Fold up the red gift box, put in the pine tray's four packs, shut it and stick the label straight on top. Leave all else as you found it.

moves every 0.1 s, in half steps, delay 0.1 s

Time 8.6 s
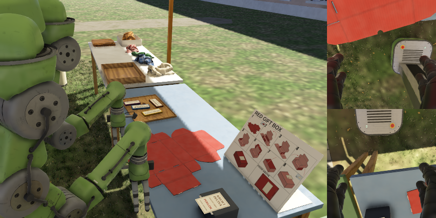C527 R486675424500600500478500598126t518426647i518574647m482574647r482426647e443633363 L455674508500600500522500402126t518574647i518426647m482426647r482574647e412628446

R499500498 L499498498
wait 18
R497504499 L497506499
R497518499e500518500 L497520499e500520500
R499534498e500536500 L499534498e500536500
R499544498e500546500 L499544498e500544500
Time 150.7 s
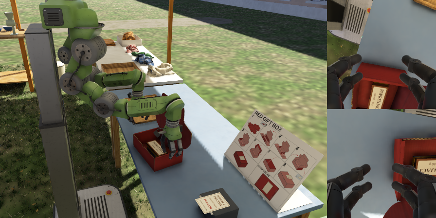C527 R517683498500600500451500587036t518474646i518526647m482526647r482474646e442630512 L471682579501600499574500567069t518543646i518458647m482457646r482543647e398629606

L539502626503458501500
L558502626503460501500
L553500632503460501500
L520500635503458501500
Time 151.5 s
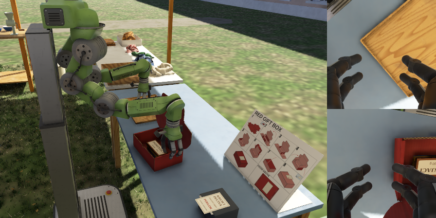C527 R518683498500600500451500587036t518474646i518526647m482526647r482474646e442630512 L475683633500600499523501597069t518543646i518458647m482457646r482543647e402629609

L428500625503460501500
L428500625503460501500
L428502625503462501500
L427506624503462501500
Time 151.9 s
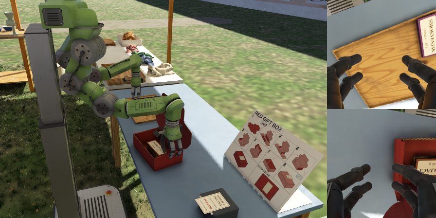C527 R517683498500600500451500587036t518474646i518526647m482526647r482474646e442630512 L460683659501600499494501600069t518543646i518458647m482457646r482543647e400629612

L427510624503460501500
L437526603503466501500
L458552566503478501500
L477554531
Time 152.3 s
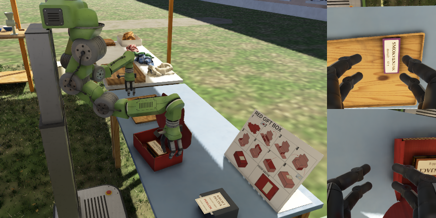C527 R517683498500600500451500587036t518474646i518526647m482526647r482474646e442630512 L447686684501600499468502595069t518543646i518458647m482457646r482543647e403629620

L491530510
hold
hold
hold
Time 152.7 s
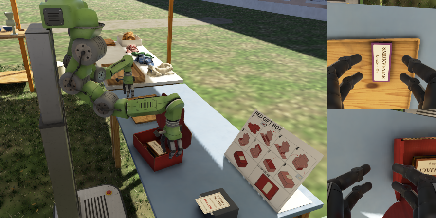C527 R517683498500600500451500587036t518474646i518526647m482526647r482474646e442630512 L444693688501600499464501593069t518543646i518458647m482457646r482543647e404632622

hold
hold
R499500498 L498502501
hold
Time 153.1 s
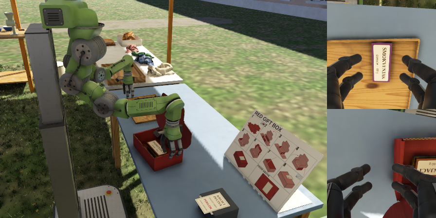C527 R517683498500600500451500587036t518474646i518526647m482526647r482474646e442630512 L444693688501600500464500593069t518543646i518458647m482457646r482543647e404632622

L499500498
hold
hold
L510530503t500501500i500499500m500499500r500501500e507498508
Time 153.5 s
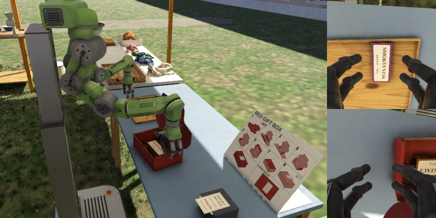C527 R517683498500600500451500587036t518474646i518526647m482526647r482474646e442630512 L444693688500600500464500593069t518543646i518458647m482457646r482543647e404632622

L522560507501498502500t500497500i500503500m500503500r500497500
L527574510t500491500i500509500m500509500r500491500
L526570512t500488500i500512500m500512500r500488500
L515544507t500498500i500503500m500504500r500497500
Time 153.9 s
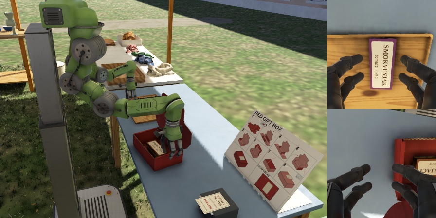C527 R518683498500600500451500587036t518474646i518526647m482526647r482474646e442629512 L448705689499600500464500593059t518537647i518462647m482462646r482538647e406633625

Lt500493499i500510499m500510499r500490499
Lt500497500i500504500m500503500r500496500
Lt500495499i500506499m500506499r500494499
Lt500492498i500513497m500513497r500487497
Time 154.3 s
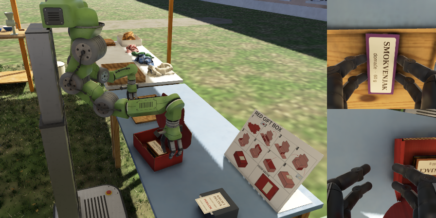C527 R517683498500600500451500587036t518474646i518526647m482526647r482474646e442629512 L450709690499600500464500593049t518533646i518467647m482467646r482533647e408635627

Lt500486497i500521495m500521495r500479495
Li500520495r500480495
Lt500487497m500519495
hold
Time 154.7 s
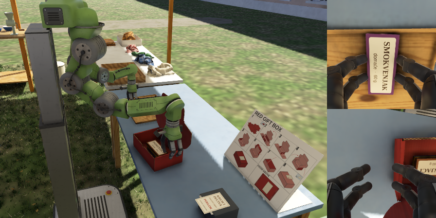C527 R518683498500600500451500587036t518474646i518526647m482526647r482474646e442629512 L450709690500600500464500593046t518532646i518469646m482469646r482531646e408635627

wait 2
L497464499
L495428498
L486396490
L480386473500502500500
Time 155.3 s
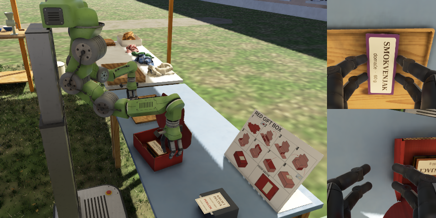C527 R518683498500600500451500587036t518474646i518526647m482526647r482474646e442629512 L450702690500600501464499593046t518532646i518469646m482469646r482531646e407633626

L501408438498516501500
L532448404498530501500
L555478385498536501500
L563492380498538501500
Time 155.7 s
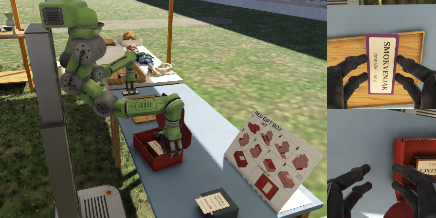C527 R517683498500600500451500587036t518474646i518526647m482526647r482474646e442629512 L450684678500600501474499597046t518532646i518469646m482469646r482531646e403628617

L565498379498538501500
L565500377497538499500
L565500377496538499500e500504487
L563500378496538499500e511506494
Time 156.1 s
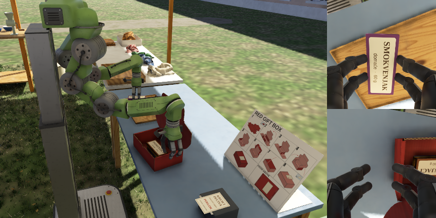C527 R518683498500600500451500587036t518474646i518526647m482526647r482474646e442629512 L464683653500600502501498600046t518532646i518469646m482469646r482531646e400627610

L565500379497536499500e520502497
Re500498500 L562498376497538499500e526500495
L539498371497540499500
L511498369497540499500
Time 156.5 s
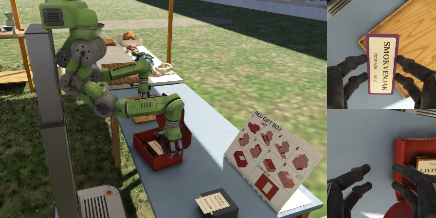C527 R518683498500600500451500587036t518474646i518526647m482526647r482474646e442630512 L478683627499600501528499596046t518532646i518469646m482469646r482531646e403628609

L471498372497540499500
L443498376497540499500
L437500378497540499500
L452500377496540501500
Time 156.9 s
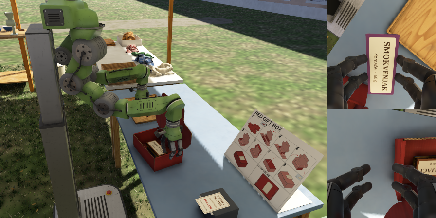C527 R518683498500600500451500587036t518474646i518526647m482526647r482474646e442630512 L474683601500600502554498584046t518532646i518469646m482469646r482531646e397628607

L497498378496540501500
L542496379498540501500
L570496382498540501500
L581496386496536501500
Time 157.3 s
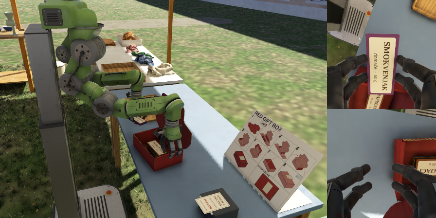C527 R517683498500600500451500587036t518474646i518526647m482526647r482474646e442630512 L472683575501600502576499565046t518532646i518469646m482469646r482531646e401627604

L580496391496524501500
L575498395497510499500
L574502397
L570512405
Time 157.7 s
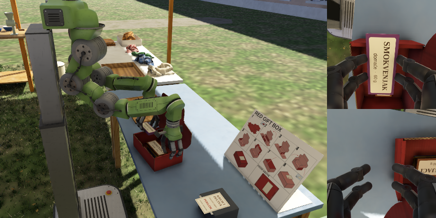C527 R518683498500600500451500587036t518474646i518526647m482526647r482474646e442630512 L489683552499600501586500550046t518532646i518469646m482469646r482531646e423624590

L552544431
L529574462
L510576486
L499556498
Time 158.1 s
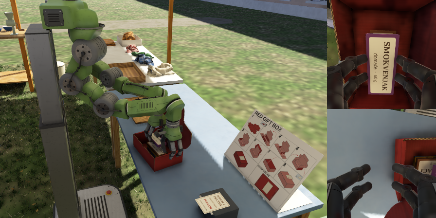C527 R518683497500600500451500587036t518474646i518526647m482526647r482474646e442630512 L500692537498600501586501550046t518532646i518469646m482469646r482531646e437621579

L496528501
R496498501 L496508501
hold
hold
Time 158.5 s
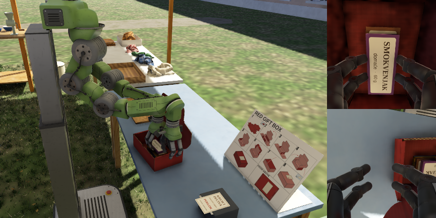C527 R517683498500600500451500587036t518474646i518526647m482526647r482474646e442630512 L500700537500600500586500550046t518532646i518469646m482469646r482531646e437624579

Lt500490498i500514497m500514497r500485497
L498500501t500497499i500505499m500505499r500495499
Lt500501500i500499500m500499500r500501500
Lt500501500i500499500m500499500r500501500
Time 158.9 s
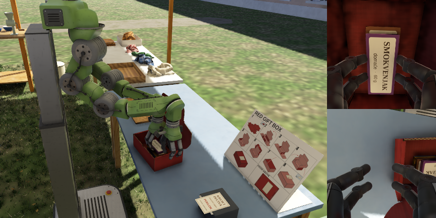C527 R518683498500600500451500587036t518474646i518526647m482526647r482474646e442630512 L501700537500600500586500550047t518532646i518469646m482469646r482532646e437624579

Lt500502500i500498500m500498500r500502500
Lt500502500i500498500m500498500r500502500
Lt500505500i500494500m500495500r500505500
Li500495500
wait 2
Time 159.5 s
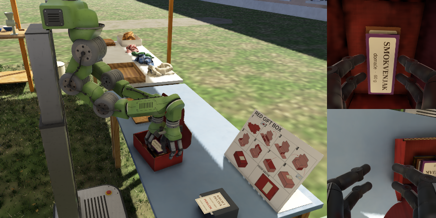C527 R518683498500600500451500587036t518474646i518526647m482526647r482474646e442630512 L500700537500600500586500550058t518537646i518463646m482463646r482537646e437624579

L498494501
R498488501 L498470501
R498480501 L499442503
R496484501 L498418505501500497500
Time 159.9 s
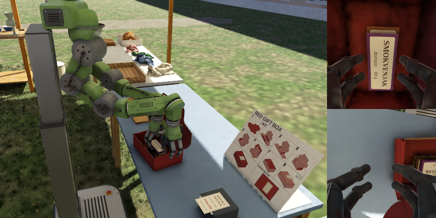C527 R518682498500600500451500587036t518474646i518526647m482526647r482474646e442629512 L501696537500600500586500550061t518538646i518462646m482462646r482538646e437623579

L498404511502500495500t500497500i500503500m500503500r500497500
L500396519509500488500t500492500i500508500m500508500r500492500
L503398527514500480500t500495500i500504500m500504500r500496500
L503414527513500478500t500491499i500514498m500514498r500486498
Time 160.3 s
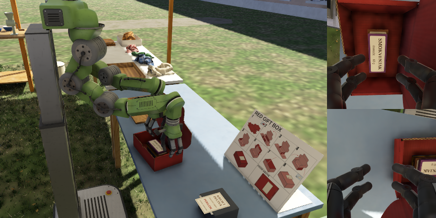C527 R517681498500600500451500587036t518474646i518526647m482526647r482474646e442629512 L501676540507600504586492550052t518534646i518466646m482466646r482534646e434619581

L502432523513500483500t500499500i500502500m500501500r500498500
L501460515509500490500t500496500i500504500m500504500r500496500
Lt500496500i500506500m500506500r500494500
Lt500482495i500526492m500526492r500474492
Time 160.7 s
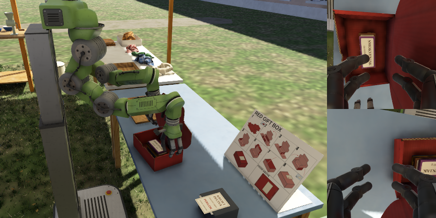C527 R517681498500600500451500587036t518474646i518526647m482526647r482474646e442629512 L502664544518598511585479549042t518529646i518471646m482471646r482529646e429616582

Lt500498501i500501501m500501501r500499501
hold
L496498501t500508503i500487504r500513504
hold
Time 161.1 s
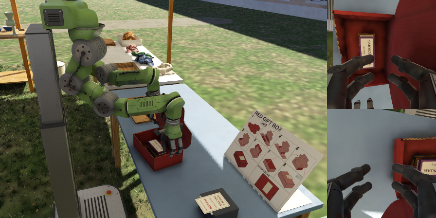C527 R518681498500600500451500587036t518474646i518526647m482526647r482474646e442629512 L502664543518598511585479549031t518525647i518477646m482477646r482523646e430616581

R497496503 L494496502
hold
hold
L498500501
hold
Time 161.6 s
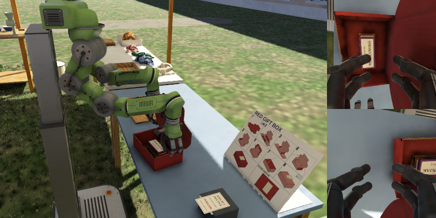C527 R517680498500600500451500587036t518474646i518526647m482526647r482474646e442628512 L502664544518598511585479549036t518526647i518474647m482474647r482526647e429616582

L499498503
hold
R497498503 L498498505 B499499501
R498498505 L498500505 B499498501
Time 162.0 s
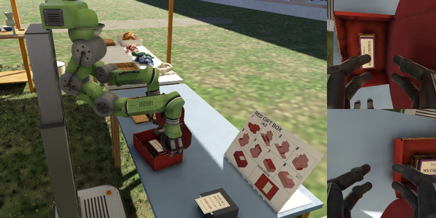C527 R517680498500600500451500587036t518474646i518526647m482526647r482474646e442628512 L502664544518598511585479549036t518526647i518474647m482474647r482526647e429616582

R498498505 L498500505 B498497501
R500500506 L499498504 B498497501
R500500506 L500498506 B497496501
R499498509 L501498508 B497496501
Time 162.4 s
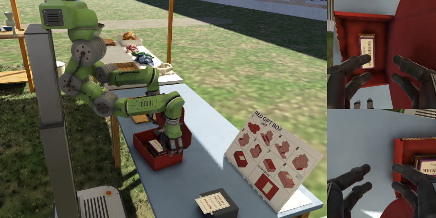C527 R518681498500600500450500587036t518474646i518526647m482526647r482474646e442628511 L502664544518598511584479549036t518526647i518474647m482474647r482526647e429616581

R500498511500502500500 L500500511500502500500 B496495502
R498498511 L500498513 B496494502
R500498511 L501498515 B496494502
R500498513 L502498512 B496494502
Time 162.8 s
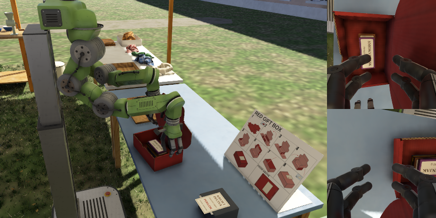C527 R517681498500600500451500587036t518474646i518526647m482526647r482474646e442628509 L502664544518598511585479549036t518526647i518474647m482474647r482526647e428617579

R501498515 L503500514 B495493503
R501498515500502500500 L502500516499502498500 B494492503
R501498515 L502498516 B494491503
R499498515 L502498516500502500500 B494491503
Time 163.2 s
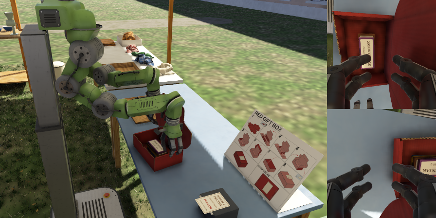C527 R518681498500600500450500587036t518474646i518526647m482526647r482474646e441628506 L502664544518598511585479549036t518526647i518474647m482474647r482526647e427617578

R500498517 L502498518 B494491503
R502498518500502500500 L503500520 B493491503
R503498520 L503498520 B493490504
R501498521 L505498520500502500500 B492489504
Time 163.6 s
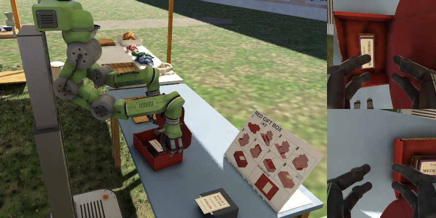C527 R517681498500600500450500587036t518474646i518526647m482526647r482474646e441628502 L502664544518598511585479549036t518526647i518474647m482474647r482526647e425618575

R501498521499502498500 L506498521 B492488504
R503498520 L504498522 B492488504
R503498520 L504498522500502500500 B492488504
R504498522502502499500 L506500523 B491488504
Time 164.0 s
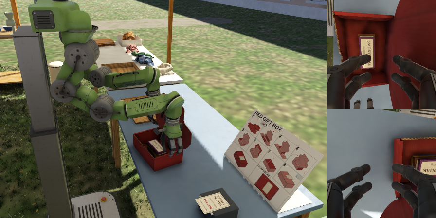C527 R517681498500600499451501587036t518474646i518526647m482526647r482474646e441628498 L502664544518598511585479549036t518526647i518474647m482474647r482526647e424618571

R502498525 L505500526 B491488505
R502498525500502500500 L504498524501502497500 B491487505
R502498525 L505498526 B491487505
R502498523 L505498526500502500500 B491486505
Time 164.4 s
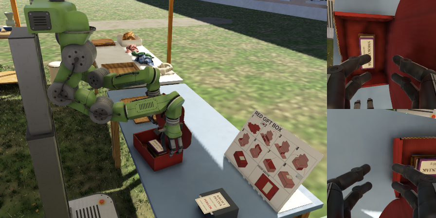C527 R518681499500600500451500587036t518474646i518526647m482526647r482474646e441627493 L502664544518598511584479549036t518526647i518474647m482474647r482526647e422619568

R502498525500502500500 L505498526 B491486505
R504498524 L507498525500502500500 B490486505
R504498524502502499500 L507500525 B490486505
R501498527502502499500 L506498528500502500500 B490486505
